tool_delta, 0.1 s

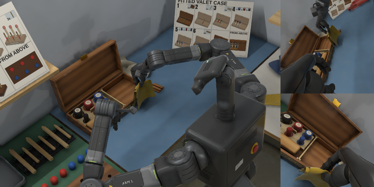R -70 1354 1482, 1 100 0, -73 1 68, 0, tips 15 34 125, 26 47 125, 8 49 126, -10 43 56, -22 42 51. L -163 1303 1184, 0 100 0, -5 0 -100, 33, tips 15 -23 125, 24 -70 125, 6 -71 125, -10 -40 66, -22 -39 60. Base. Camera 1496, -3 69 72, 100 5 0

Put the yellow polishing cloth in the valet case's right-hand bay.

R500521505500500500500t503531487i493488494m496485491r500499500l500500500 L500500500500500500501t500500500i500500500m500499500r500500500l500500500 B500500500
